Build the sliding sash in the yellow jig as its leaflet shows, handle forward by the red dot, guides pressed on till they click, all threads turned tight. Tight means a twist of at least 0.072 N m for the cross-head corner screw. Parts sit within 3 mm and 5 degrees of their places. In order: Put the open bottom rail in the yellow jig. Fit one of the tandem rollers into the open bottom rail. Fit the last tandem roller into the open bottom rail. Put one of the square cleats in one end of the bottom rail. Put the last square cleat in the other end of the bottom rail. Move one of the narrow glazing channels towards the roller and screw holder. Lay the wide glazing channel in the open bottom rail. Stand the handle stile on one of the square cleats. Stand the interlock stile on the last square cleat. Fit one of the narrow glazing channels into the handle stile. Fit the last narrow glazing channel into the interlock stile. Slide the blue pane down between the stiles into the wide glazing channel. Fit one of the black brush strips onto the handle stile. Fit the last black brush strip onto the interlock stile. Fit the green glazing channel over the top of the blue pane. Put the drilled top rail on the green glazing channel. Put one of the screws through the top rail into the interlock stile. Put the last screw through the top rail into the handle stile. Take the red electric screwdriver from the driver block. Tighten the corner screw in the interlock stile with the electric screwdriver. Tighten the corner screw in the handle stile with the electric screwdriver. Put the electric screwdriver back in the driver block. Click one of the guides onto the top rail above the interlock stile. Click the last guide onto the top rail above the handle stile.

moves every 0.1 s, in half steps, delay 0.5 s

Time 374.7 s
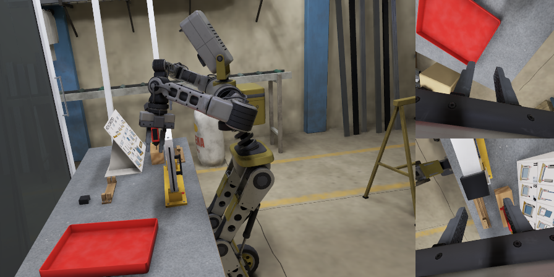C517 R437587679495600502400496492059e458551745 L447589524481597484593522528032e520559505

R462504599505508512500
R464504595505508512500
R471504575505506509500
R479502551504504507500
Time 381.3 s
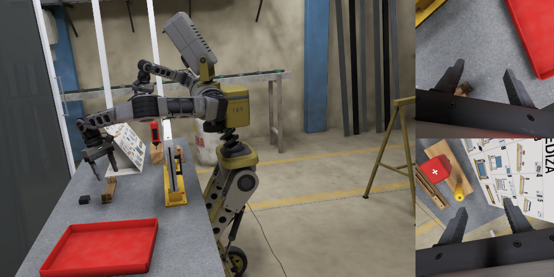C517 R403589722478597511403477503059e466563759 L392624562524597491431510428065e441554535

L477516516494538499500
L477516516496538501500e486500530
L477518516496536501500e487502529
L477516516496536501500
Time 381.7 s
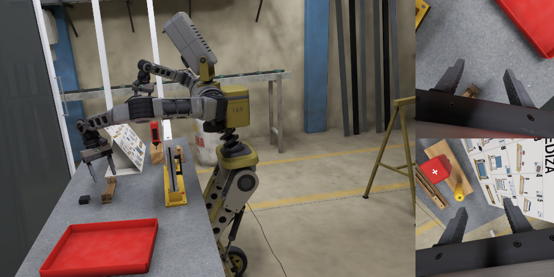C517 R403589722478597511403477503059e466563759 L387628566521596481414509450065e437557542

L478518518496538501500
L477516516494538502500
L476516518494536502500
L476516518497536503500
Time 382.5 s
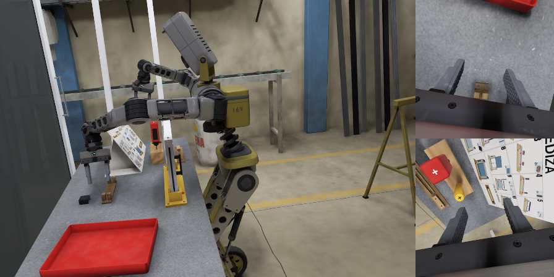C517 R403589722478597511403477503059e466563759 L377635573505594466400506503065e431560554

L477516519497536505500
L477518519498538504500
L475518520497538503500
L475516520498538504500
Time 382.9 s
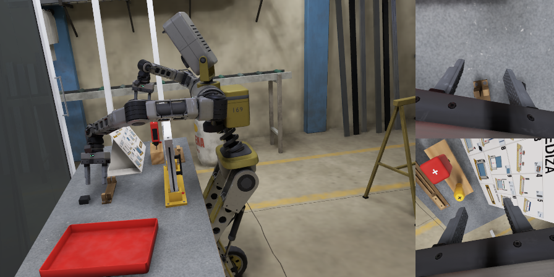C517 R403589722478597511403477503059e466563759 L372639577493593463405505531065e430562557

L475516520497536505500
L477516522497536505500
L477516522499538506500
L477516522499538506500e500506500
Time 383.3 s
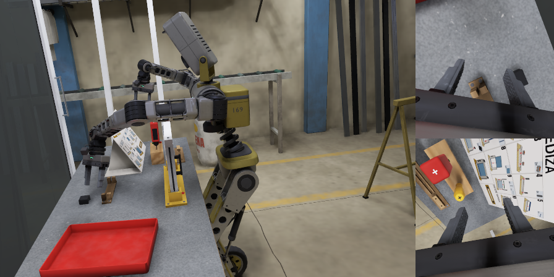C517 R403589722478597511403477503059e466563759 L367642581480592465417504556065e430563559

L477516522499536506500e500504503
L476516525499536506500
L477516522499538506500
L478516523501538504500
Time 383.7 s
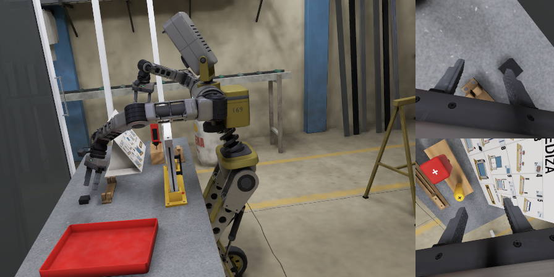C517 R403589722478597511403477503059e466563759 L362646586468590471437502577065e429566560

L479514522499536506500
L481514521499532506500
L484512516500526503500
L487508513500520503500
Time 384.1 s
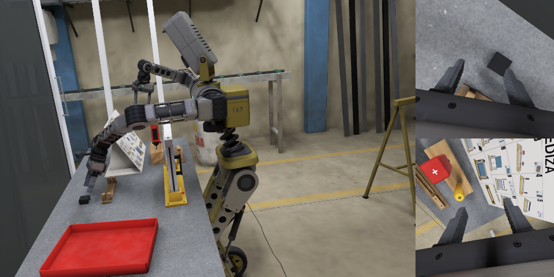C517 R403589722478597511403477503059e466563759 L357650591457588481460501592065e429568560

hold
hold
hold
L499514498
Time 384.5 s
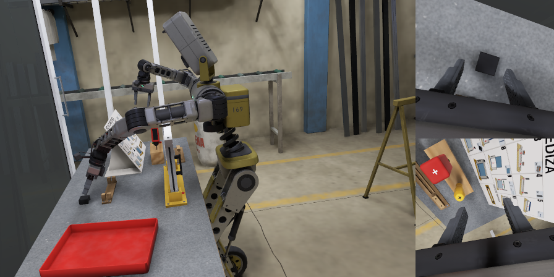C517 R403589722478597511403477503059e466563759 L353653595452587492484500599065e429571560

L499528498
L496536498
L493534498
L493530501
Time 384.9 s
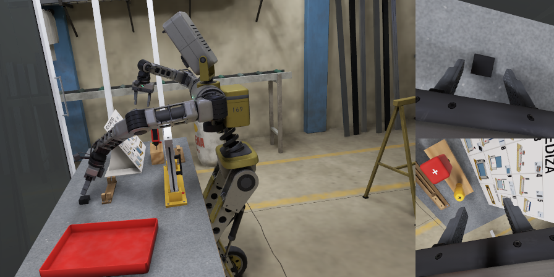C517 R403589722478597511403477503059e466563759 L352653596450587494488500599065e429572560

L493524501
L496514498
hold
L500500500
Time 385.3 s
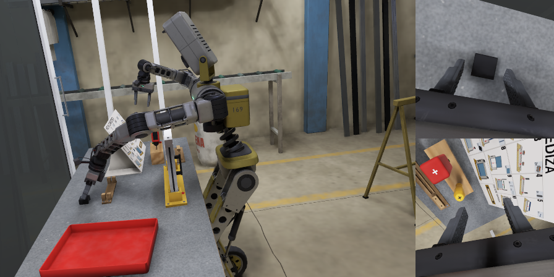C517 R403589722478597511403477503059e466563759 L351660596450587494488500599065e429577563

L500500500500500500460
L500500500500500500460
L500500500500500500460
L500500500500500500490
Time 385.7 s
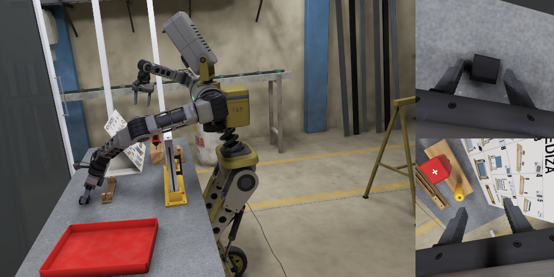C517 R403589722478597511403477503059e466563759 L350663596450587494488500599065e430580564

L500500500500500500490
L500500500500500500490
hold
hold
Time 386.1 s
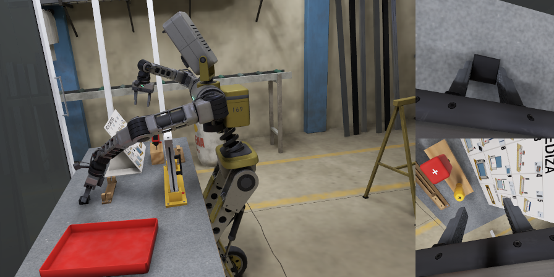C517 R403589722478597511403477503059e466563759 L350663596450587494488500599040e430580564

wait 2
L501474502e496474495
L503450500500494500500
L511448494500480500500
L521466491502468499500
L522474489500464500500
L524478491500462500500
L525480492499462498500
L524478491499462498500
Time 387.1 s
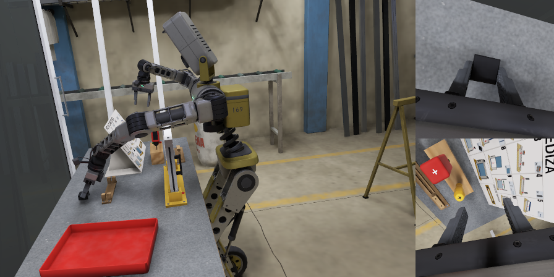C517 R403589722478597511403477503059e466563759 L351655596451586491481500598040e429573563

L526480491500462500500e496482511
L526480491500462500500e499482511
L526480491500462500500e496488514
L525480492500462500500
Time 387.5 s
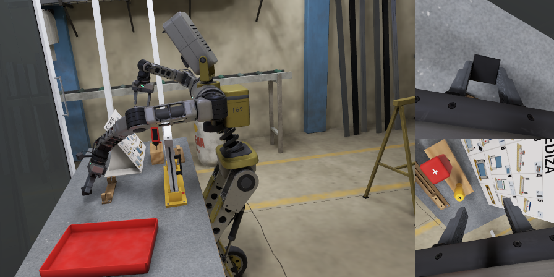C517 R403589722478597511403477503059e466563759 L356650593455587477455500589040e429569563

L525478492500462500500
L526480491500462497500
L526480491499462498500
L526480494500462500500
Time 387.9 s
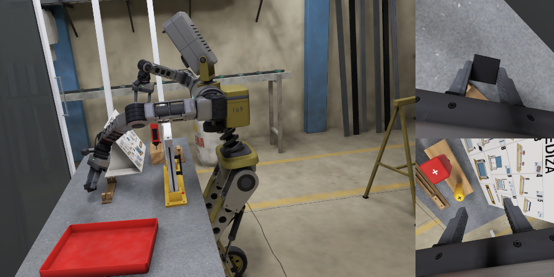C517 R403589722478597511403477503059e466563759 L362646592464587466431500572040e428566565

L529480494500460500500
L528478493500460500500
L526478494500462500500e499488508
L526480494500462500500
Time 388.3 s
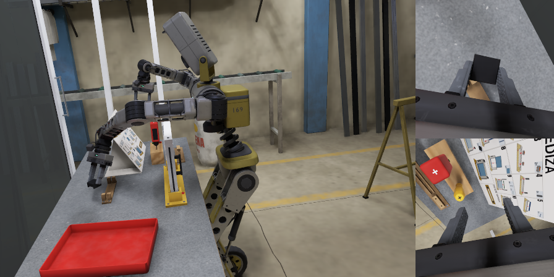C517 R403589722478597511403477503059e466563759 L368641590475587457413500550040e428564567

L529480494499462498500
L529480494499462498500
L527478496500462500500
L527478496500462500500
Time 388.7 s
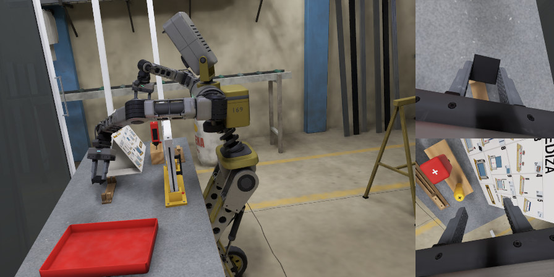C517 R403589722478597511403477503059e466563759 L374637588488587452403500522040e428562568

L527480496500462500500
L527480496500462500500e500488497
L527480496502462499500
L526480497502462499500
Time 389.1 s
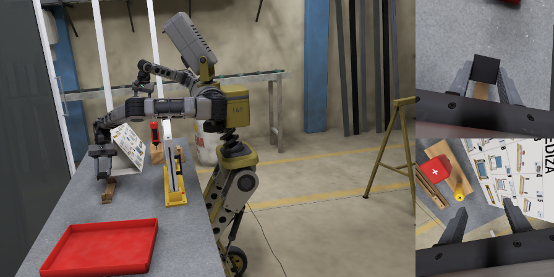C517 R403589722478597511403477503059e466563759 L380632587503587450400500494040e428561568

L527480498500462500500
L527478498499462498500
L527478498499462498500
L526480497500462500500
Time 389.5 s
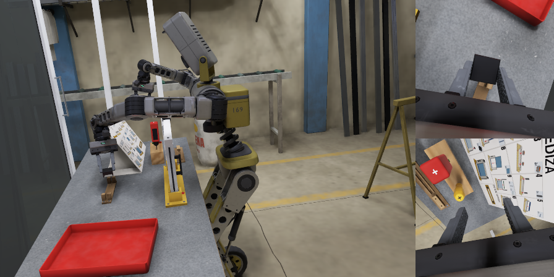C517 R403589722478597511403477503059e466563759 L386628586517587453406500465040e428559567

L526480497500462500500
L527480498502462499500
L526478500502462499500e508488475
L526480500500462500500e508482478
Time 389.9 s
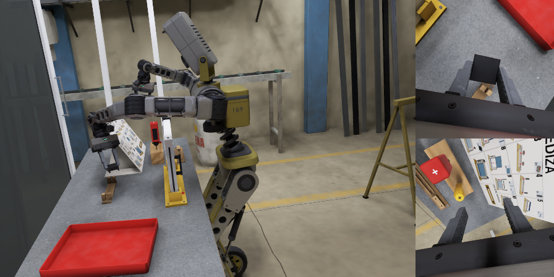C517 R403589722478597511403477503059e466563759 L392623586530587460420500440040e429558563

L526480500500460500500e510484474
L526480500500462500500e510490471
L524478501500462500500
L524478501500462500500
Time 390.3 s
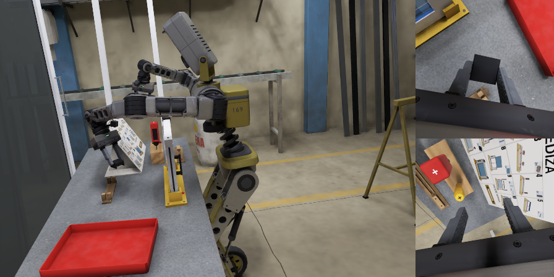C517 R403589722478597511403477503059e466563759 L397618586540587471440500420040e431556558

L523478499502462499500
L523480499502462499500
L523480499499462498500
L523480499500462500500
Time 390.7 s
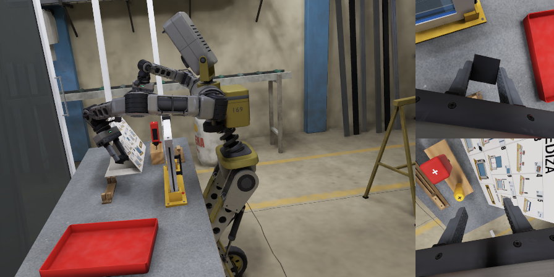C517 R403589722478597511403477503059e466563759 L403614586547587483466500406040e433553551

L523478499500462500500
L523478499502462499500e526482466
L521480501502462499500
L521480501500462500500
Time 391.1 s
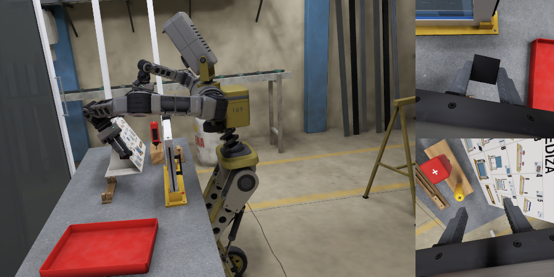C517 R403589722478597511403477503059e466563759 L408610585550587497494500400040e437551544

L521478501500462500500
L521478501500462500500
L520478499500462500500
L520480499500462500500
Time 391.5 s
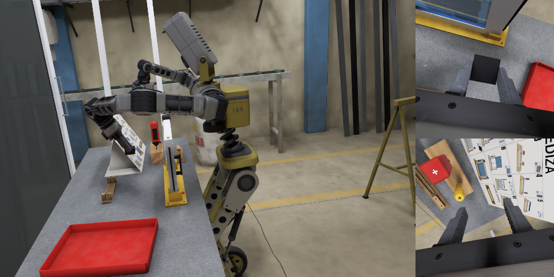C517 R403589722478597511403477503059e466563759 L413605586549587512523500403040e443548536

L520480499502462499500
L520480499502462499500
L517478499500462500500e543488470
L519478498500462500500e544488472
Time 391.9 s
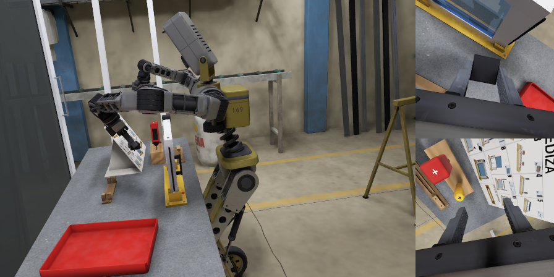C517 R403589722478597511403477503059e466563759 L417600586543587525550500413040e450546527

L519480498502462499500e545492473
L519480498502462499500
L519478498500462500500
L519478498500462500500
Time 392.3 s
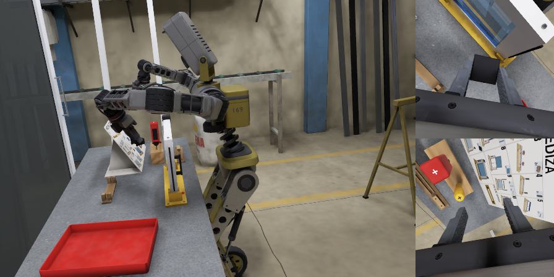C517 R403589722478597511403477503059e466563759 L422596585534587536573500432040e459545520

L519480498500462500500
L516480497500462500500
L517478496500462500500
L517478496499462498500
